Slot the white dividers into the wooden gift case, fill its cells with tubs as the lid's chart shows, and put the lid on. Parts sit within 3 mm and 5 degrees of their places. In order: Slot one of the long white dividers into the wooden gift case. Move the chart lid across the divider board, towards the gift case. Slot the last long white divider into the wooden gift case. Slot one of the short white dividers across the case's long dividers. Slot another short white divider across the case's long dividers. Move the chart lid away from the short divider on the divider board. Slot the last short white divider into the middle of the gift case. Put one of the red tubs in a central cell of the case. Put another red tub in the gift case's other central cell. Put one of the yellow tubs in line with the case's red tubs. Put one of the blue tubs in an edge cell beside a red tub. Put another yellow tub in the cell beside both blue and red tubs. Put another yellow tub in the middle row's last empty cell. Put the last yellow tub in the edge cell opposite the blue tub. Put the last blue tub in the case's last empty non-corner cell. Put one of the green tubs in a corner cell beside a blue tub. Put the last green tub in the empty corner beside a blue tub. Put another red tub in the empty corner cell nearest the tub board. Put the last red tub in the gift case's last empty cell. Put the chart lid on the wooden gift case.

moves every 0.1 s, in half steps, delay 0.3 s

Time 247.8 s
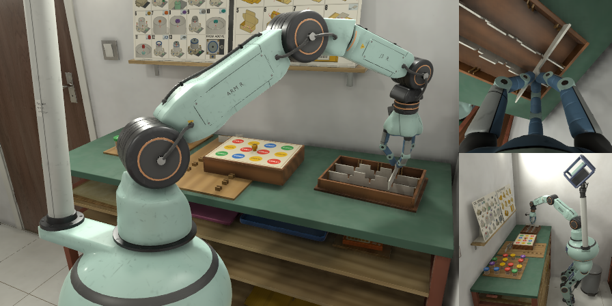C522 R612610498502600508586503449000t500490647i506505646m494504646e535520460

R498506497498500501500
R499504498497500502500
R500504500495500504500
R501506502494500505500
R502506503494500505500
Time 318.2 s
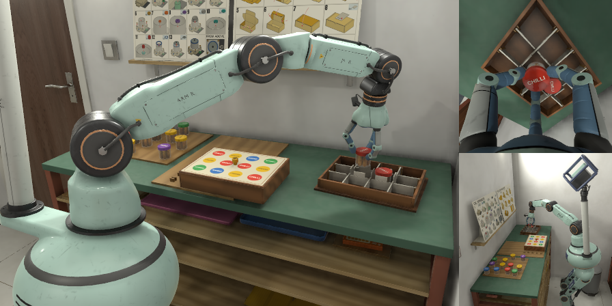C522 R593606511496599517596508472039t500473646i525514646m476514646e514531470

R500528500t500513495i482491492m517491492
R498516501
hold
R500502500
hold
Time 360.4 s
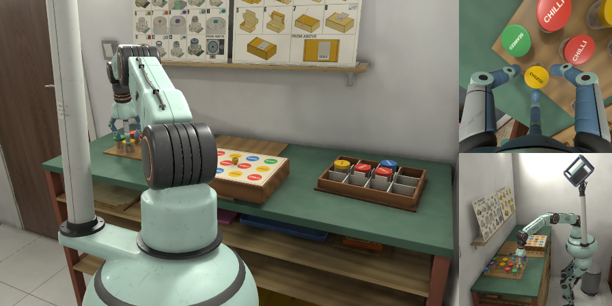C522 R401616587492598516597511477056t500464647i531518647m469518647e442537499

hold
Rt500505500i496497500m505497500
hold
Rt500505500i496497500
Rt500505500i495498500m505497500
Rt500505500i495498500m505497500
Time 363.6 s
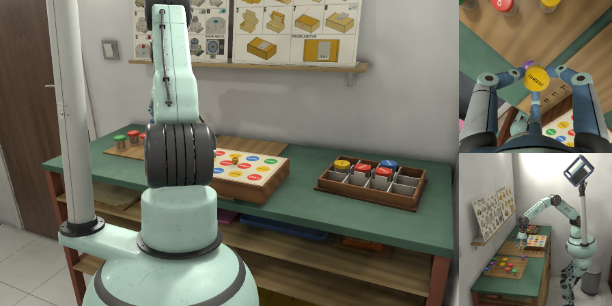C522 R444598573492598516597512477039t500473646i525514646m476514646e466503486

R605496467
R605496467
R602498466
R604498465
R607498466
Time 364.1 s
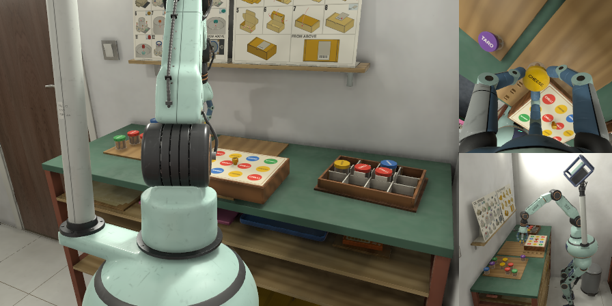C522 R472597564492598516597512477039t500473646i525514646m476514646e479494478

R605500467
R605500467
R603500468
R602500466
R607502466
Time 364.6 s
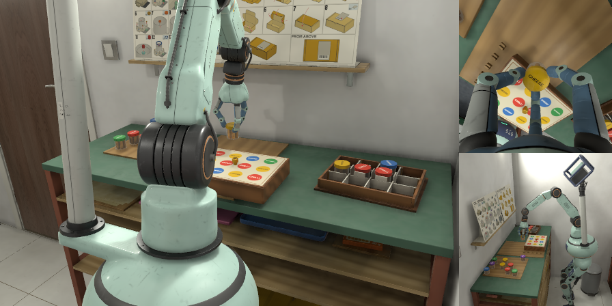C522 R501597555492598516597512477039t500473646i525514646m476514646e490491472

R603502468
R605504467
R604504465
R602504466
R603504468
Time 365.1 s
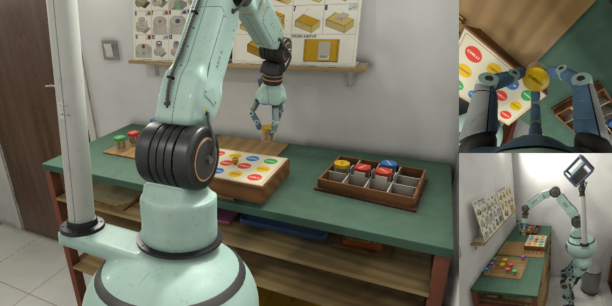C522 R530597546492598516597511477039t500473646i525514646m476514646e500491468

R603504468i481491492m518489491
R605504467
R605506467
R603506468
R605506467
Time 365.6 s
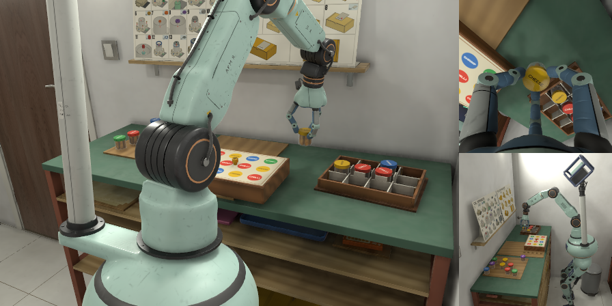C522 R558598537492598516597511477039t500473646i525514646m476514646e513496467

R605504467
R602504466
R590510470
R573520478
R548526487
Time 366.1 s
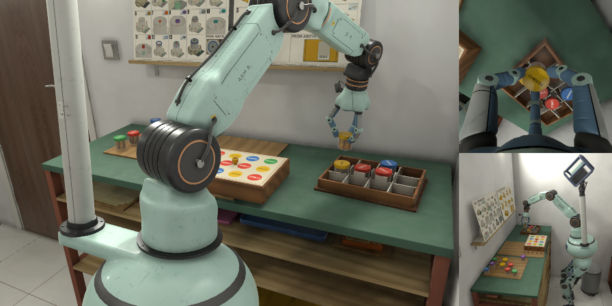C522 R590600527492598515597511477039t500473646i525515646m476513646e531508466

R521526494
R502518499
R497508500
R500502500i482490492
hold
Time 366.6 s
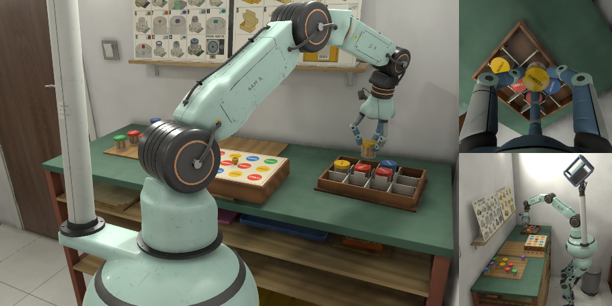C522 R601605523492599515597511477039t500473646i525515646m476513646e538515466

hold
hold
R500520500
R500540497
R502550496
R502544499
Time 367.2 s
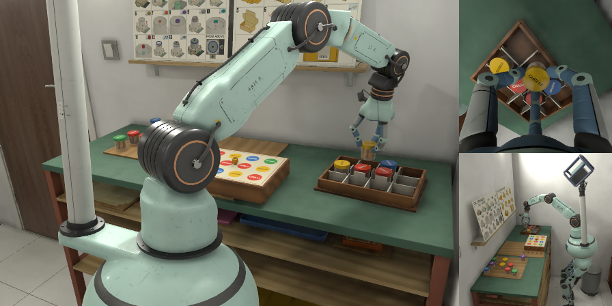C522 R601606523493599515597511477039t500473646i525514646m476513646e538516466

R500534500
R500520500t500510497i487492495m515493494
R500508500t500503499i495497498m505497498
R500502500t500499500i501501500m499500500
Rt500497500i502502500m497501500
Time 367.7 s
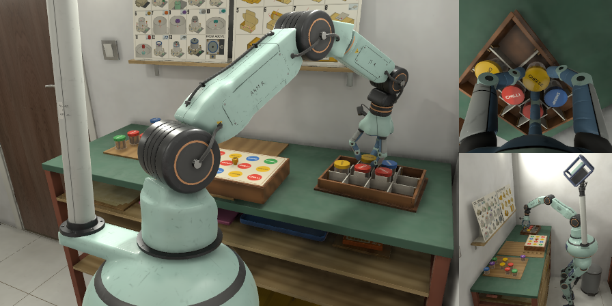C522 R601617523493599515597511477039t500473646i525514646m476514646e540520467

Rt500496500i503502500m496502500
R500500500
Ri501501500
Rt500498500m499501500
Ri501500500
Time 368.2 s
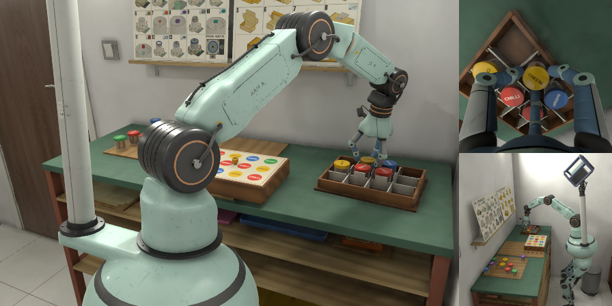C522 R601618523493599515597511477047t500469646i528516646m472515647e541520467

hold
Rt500499500
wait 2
R500474500t500498500i502501500m498502500
R495446504
R472436516500496500500
R443442530502492499500
R421460544502488496500
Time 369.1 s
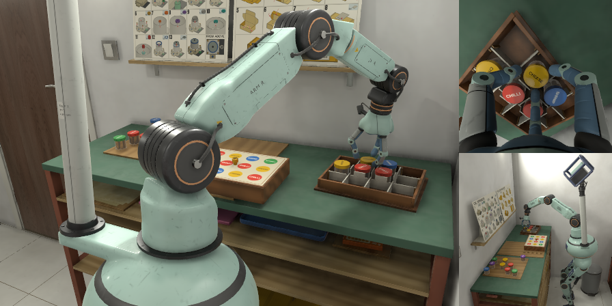C522 R601614523493599515597511477053t500465646i530517646m470517647e540519467

R408482551500484497500
R402494553500484497500
R405494553502484496500
R402494553502484496500
R404494552500484497500
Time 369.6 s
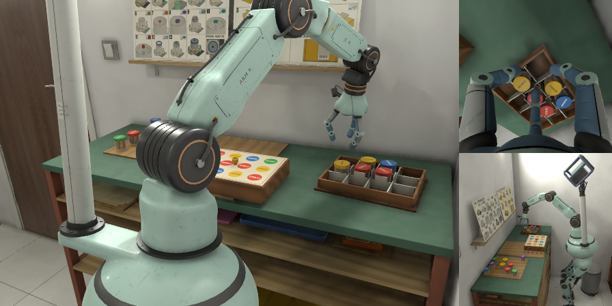C522 R582603533494599516599509487055t500464646i531518647m469518647e529508468

R405494553500484497500
R403496554502484496500
R403496554502484496500
R402496553500484497500
R402498553502484496500
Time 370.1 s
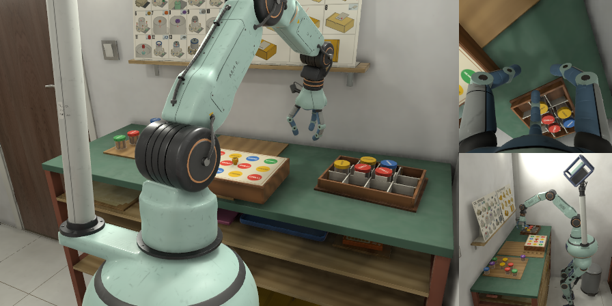C522 R556602548495599516600504502055t500464646i531518647m469518647e515502473

R402498556502484496500
R401500554502484496500
R405502553499484496500
R405502553499484496500
R405502553502484496500
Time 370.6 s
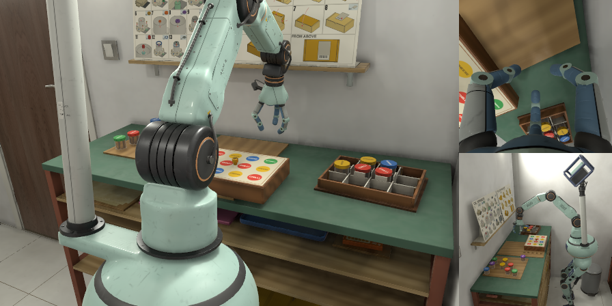C522 R529601562497599517599500517055t500464646i531518647m469518647e503500478

R405504553502484496500
R401504554502484496500
R405506553500484497500
R405506553500484497500
R403508554502484496500
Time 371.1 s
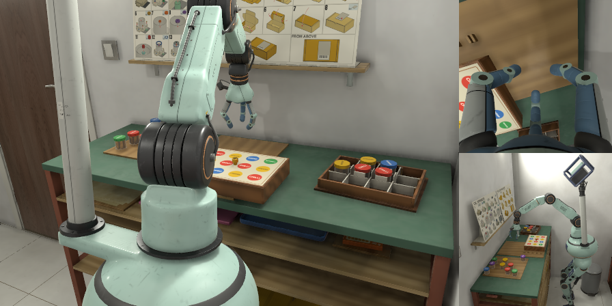C522 R502602577499599516595495532055t500464646i531518647m469518647e492505486

R403506554502484496500
R402506553502484496500
R407506552502484496500
R419506545500486497500
R435506536500488497500
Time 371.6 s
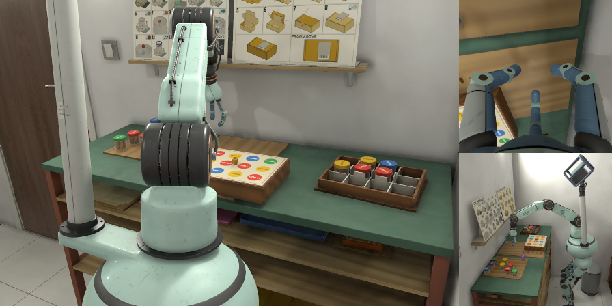C522 R476603591501599517588492546055t500464646i531518647m469518647e480516496

R455504526500492497500
R475502514
R489502506
R497502502
hold
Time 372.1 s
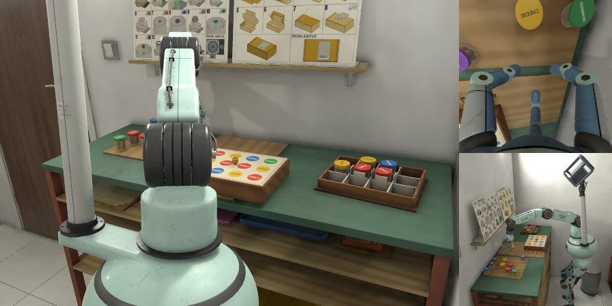C522 R458605601502599517583489555056t500464646i531518647m469518647e468533504

hold
R500500500500498500500
hold
hold
hold
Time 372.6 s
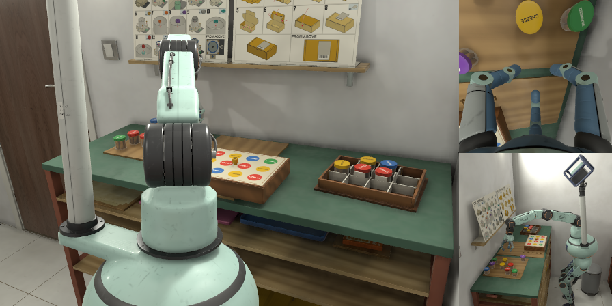C522 R457605602502599517583489555056t500464646i531518647m469518647e467535505

B500504500
B499512500
B499520500
B499526500
B498530500
B498530500
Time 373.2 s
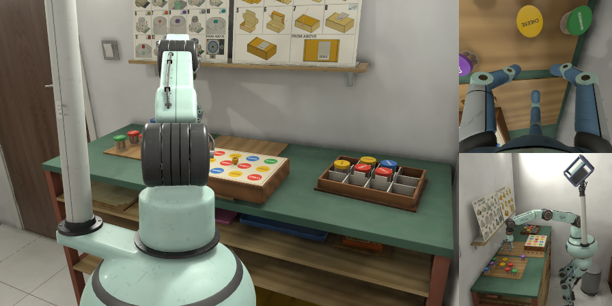C522 R453605603502599517582489556056t500464646i531518647m469518647e463535507

B498529500
B499524500
B499518500
B499510500
hold
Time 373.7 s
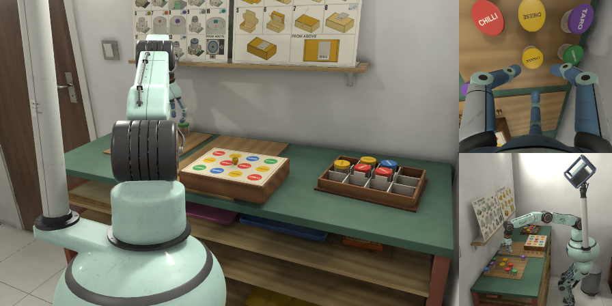C522 R439605609502599517582489556056t500464646i531518647m469518647e451535512

hold
hold
hold
hold
R500500500
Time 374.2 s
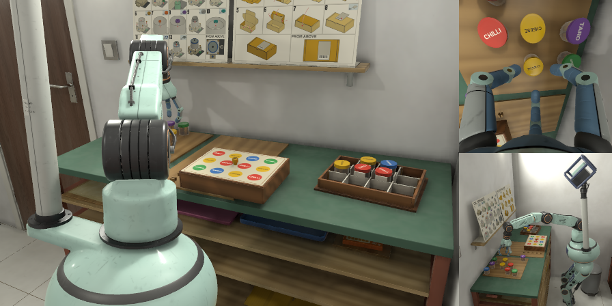C522 R437605610502599517582489556056t500464646i531518647m469518647e447535514

hold
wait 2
R498514501
R498524501
R498524501
R500516500
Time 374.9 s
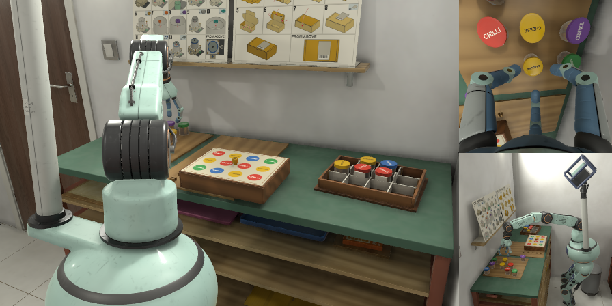C522 R436605610502599517582489556056t500464646i531518647m469518647e447535514

hold
R500504500
hold
hold
hold
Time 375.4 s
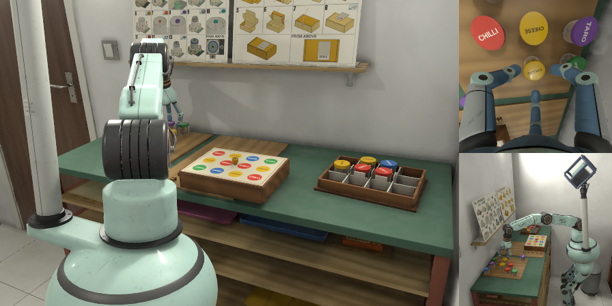C522 R436610611502599517582489556056t500464646i531518647m469518647e447537514

R500496500506500501500
R500494500510500500500
R500498500509500498500
R500506500
hold
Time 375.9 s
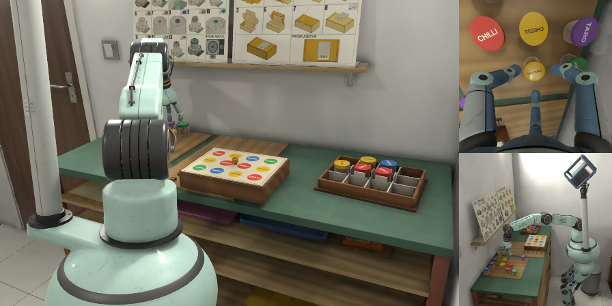C522 R436610611502598519582488555056t500464646i531518647m469518647e447535514

R500502500
hold
R500500500
hold
hold
R500516500
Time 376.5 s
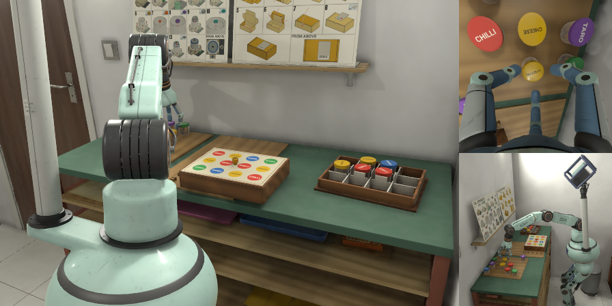C522 R436610611502597522582486555056t500464646i531518647m469518647e447531512

R500530500
R500534500
R500532500
R502526499
R502516499
R500506500
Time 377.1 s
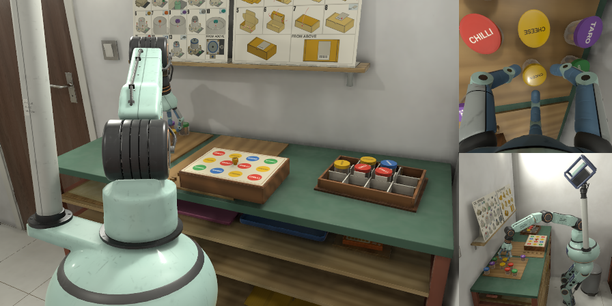C522 R436615611502597522582486555056t500464646i531518647m469518647e447533513

hold
Rt500505500i496498500m504497500
hold
Ri496498500m504497500
Rt500505500i496498500m505497500
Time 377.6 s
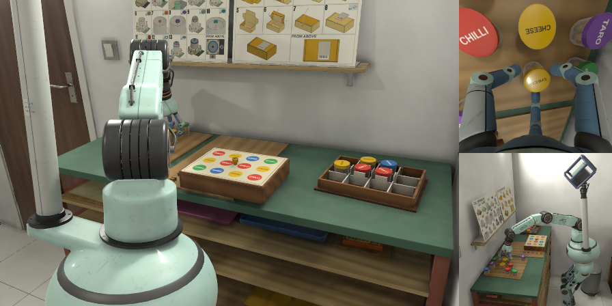C522 R436619611502597522582486555055t500464646i531518647m469518647e447535514

Ri496498500m505498500
Rt500505500i496498500m502499500
Rt500502500i497498499m504498499
Rt500507497i490495496m511494495
Rt500512495i483491493m518490492
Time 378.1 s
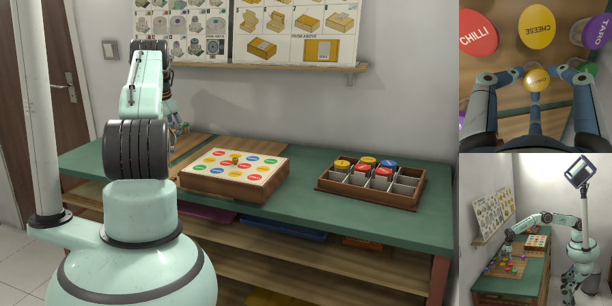C522 R436619611502597522582486555043t500472647i527515647m474515647e447535514

Rt500514494i481490492m519489491
Ri482490492
hold
Rm519490492
hold
hold
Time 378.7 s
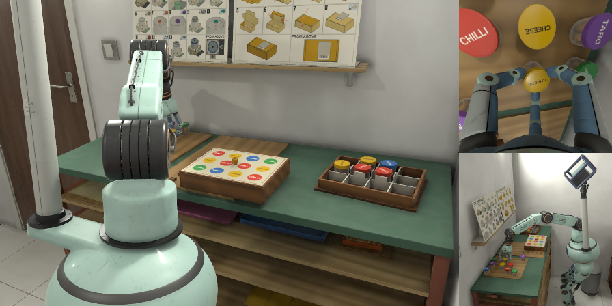C522 R436619611502597522582486555040t500474646i525514646m475514646e447535514

R500476500
R500450500
R503432498
R510428493
R535442477500502500500
R562462459500504500500
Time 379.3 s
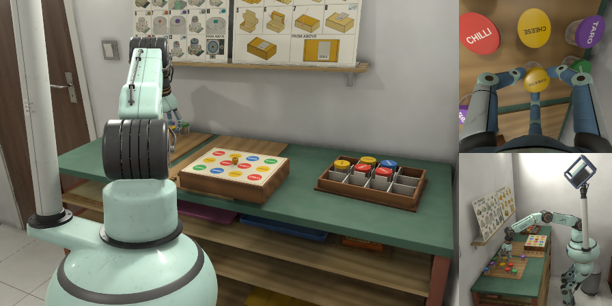C522 R436614611502597522582485555040t500474646i525514646m475514646e447533513

R581478447500504500500
R585490444498504501500
R589494441498504501500
R590496440499504498500
R589494441499506498500
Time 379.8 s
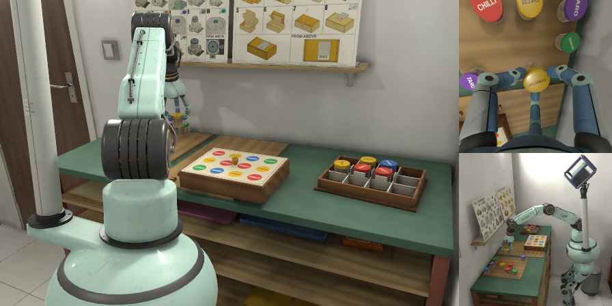C522 R448601603503597523583485553040t500474646i525514646m475514646e454516505

R590494440
R589494441498504501500
R589496441498506501500
R590496443499506498500
R590496443499504498500
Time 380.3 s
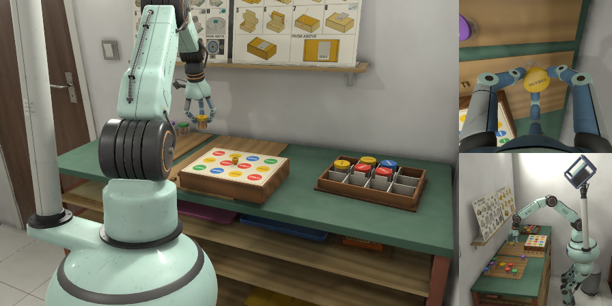C522 R473599587504597523586485550040t500474646i525514646m475514646e465502494

R590496440499504498500m519491492
R590496440500504500500
R589496441500504500500
R589498441497506500500
R589498441497506500500
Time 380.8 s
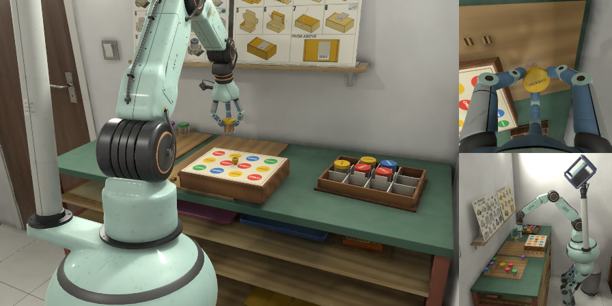C522 R497598571505597522588486546040t500474646i525514646m475514646e474495484

R588498444500504500500
R590500443500504500500
R589500441499506498500
R589500441
R590500443500504500500
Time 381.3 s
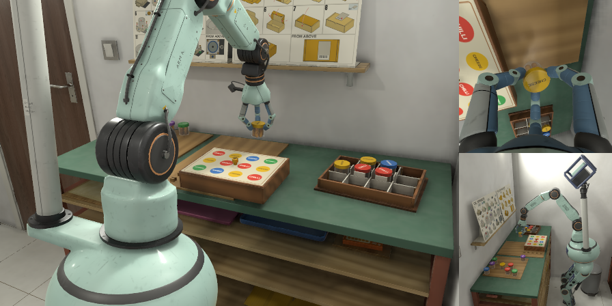C522 R522598556505597522590486542040t500474646i525514646m475514646e483492476

R591502442500506500500
R591502442
R589504441499504498500
R589504441499506498500
R590504443
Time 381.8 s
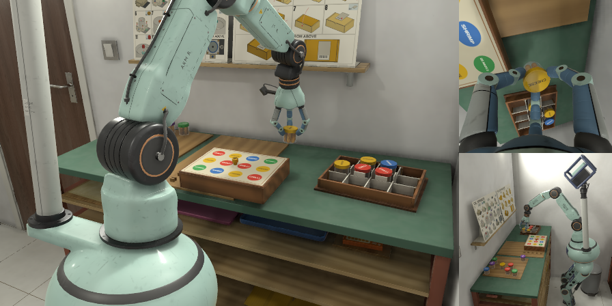C522 R546598540506597522591486538040t500474646i525514646m475514646e492492471

R590504443500504500500
R591504442500506500500
R589504441
R589504441500504497500
R591506442500506497500
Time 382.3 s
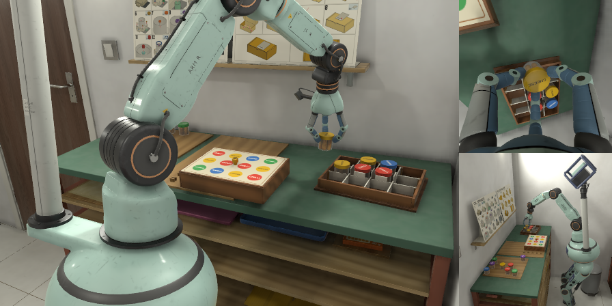C522 R571599524507598521593486534040t500474646i525514646m475514646e504497466

R591506442500506500500
R590504443500504500500
R587504443499504498500t500512496i482491493
R584506445500504497500
R571514455502504499500
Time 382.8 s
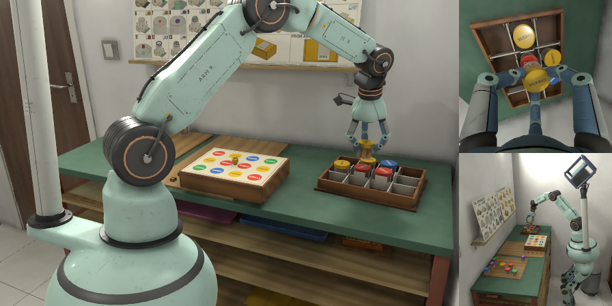C522 R598600507508598521595486530040t500474646i525514646m475514646e521508460

R551522467500504500500
R525524484
R508520494
R500512500
hold
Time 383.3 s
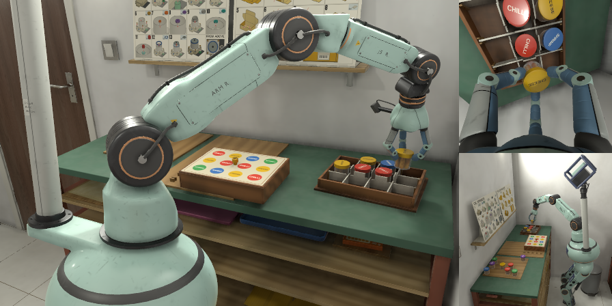C522 R616603495508597521595486527040t500474646i525515646m475514646e531519456

hold
hold
R504516502
R508534501
R507544500
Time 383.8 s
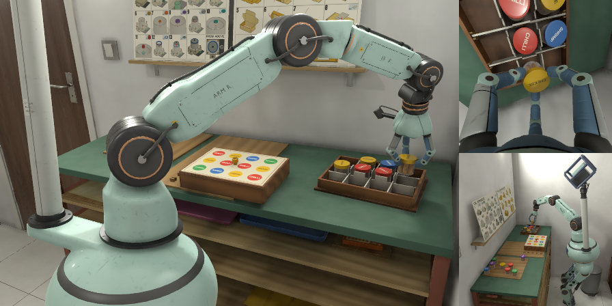C522 R617606495509597521595486526040t500474646i525515646m475514646e532521456

R502544499
R500534500
R500518500
R500508500
hold
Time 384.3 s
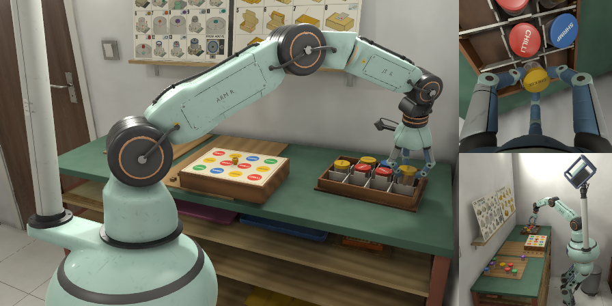C522 R618616495509598520595486526040t500474646i525515646m475514646e534525456

hold
hold
R500504500
R502508499
hold
R500502500t500509497i486493495m515494495
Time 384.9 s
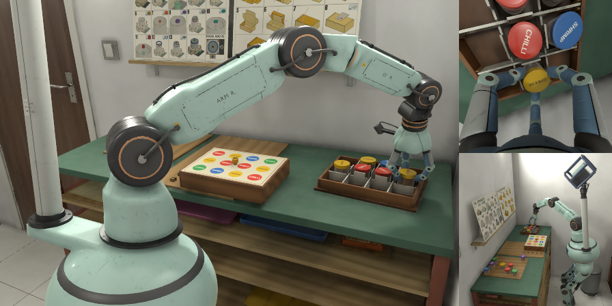C522 R618617495509597521595486526040t500474646i525515646m475514646e535527456

Rt500503499i495498499m505498499
Rt500499500i501500500m499500500
Rt500497500i503501500m497501500
Rt500495500i504502500m496502500
Rt500492500i505503500m495503500
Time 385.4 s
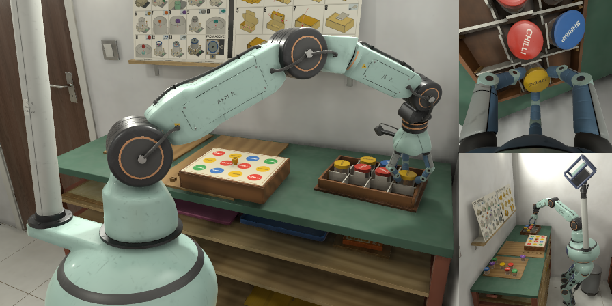C522 R618618495509597521595486526041t500473646i526515647m474515647e535527456

Ri503502500
Rm498502500
hold
hold
R500474500
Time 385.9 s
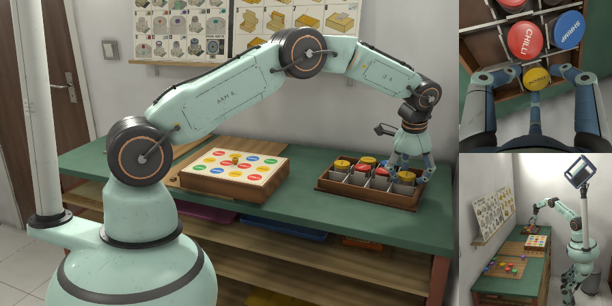C522 R618618495509597521595486526055t500464646i531518647m469518647e535527457

R497446502
R473432518
R446440535498500501500
R425458551497500502500
R413482560
R408492564497500502500
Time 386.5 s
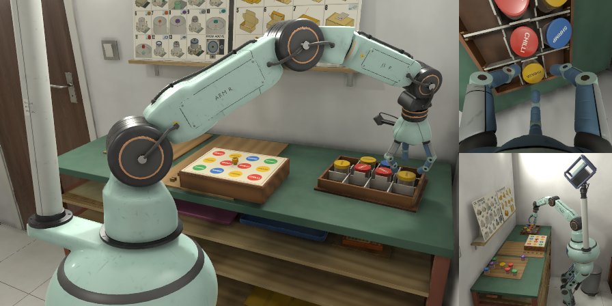C522 R616609496509597521595486526056t500464646i531518647m469518647e532521457

R408494564495500504500
R405494563496498505500
R408494564498498504500
R407494562498500504500
R408494564498500504500
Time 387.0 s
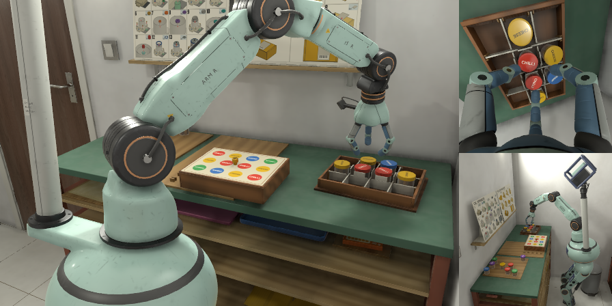C522 R593603511508598518596488527056t500464646i531518647m469518647e517507464

R406494565498500504500
R409496562495500504500
R409498562
R408498564498500504500
R407500562498500504500
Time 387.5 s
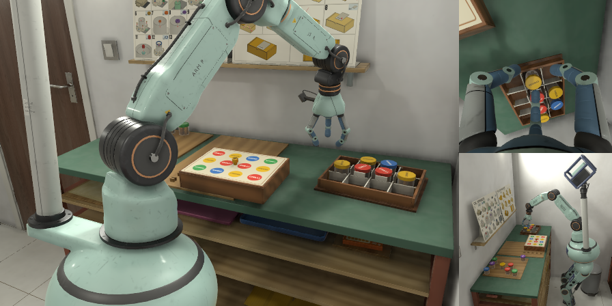C522 R568601529505599516596491527056t500464646i531518647m469518647e504499470

R409500562497500502500
R408500564498500504500
R409500562498498504500
R409502562498498504500
R408504564498500504500
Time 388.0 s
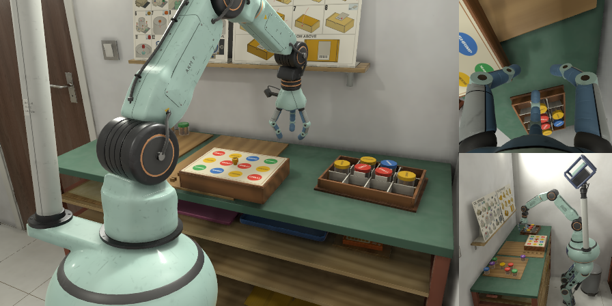C522 R542601545503599512596494527056t500464646i531518647m469518647e493497477

R408506564497500502500
R408506564497500502500
R408504564498500504500
R409506562498500504500
R409506562498500504500
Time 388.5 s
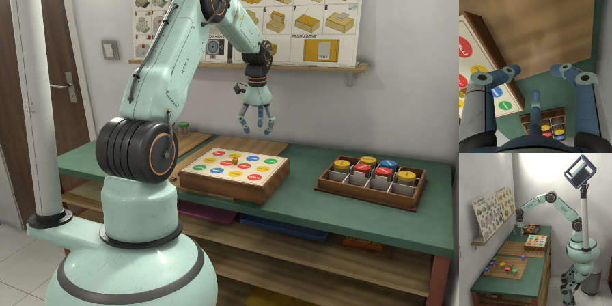C522 R517602563500600510596497528056t500464646i531518647m469518647e484500486

R407508562498500504500
R409506562498500504500
R413506560
R422506553498500501500
R438506544498500501500
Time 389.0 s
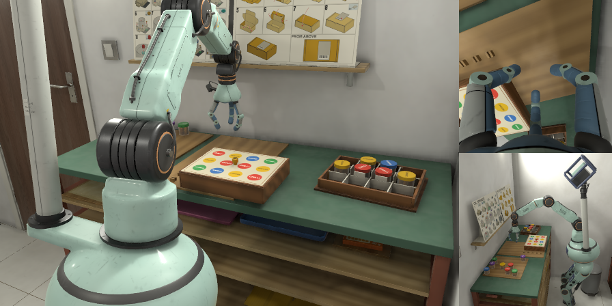C522 R492603580497600507596501528056t500464646i531518647m469518647e475508497

R457504529500500503500
R473502518
R489500508
R497502502
hold
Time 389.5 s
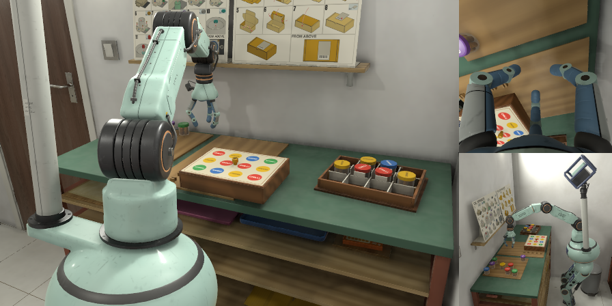C522 R473605592496600505596503528056t500464646i531518647m469518647e467519506

hold
hold
B500501500
B500504500
B500509500
B500515500
